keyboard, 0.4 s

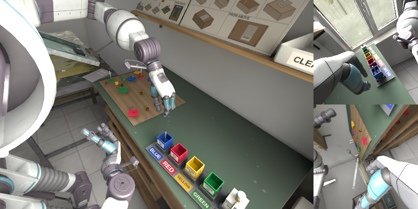R -228 488 433, -70 -50 51, 10 64 76, 119, tips 21 -14 152, 30 130 154, 6 130 155. L 34 453 517, 2 100 -4, -65 5 76, 7, tips 21 -39 153, 23 -77 155, 9 -54 93. Base. Camera 1395, 2 63 78, 100 -3 0

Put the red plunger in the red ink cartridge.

L> a26 r1 w109 q12 j1 x1
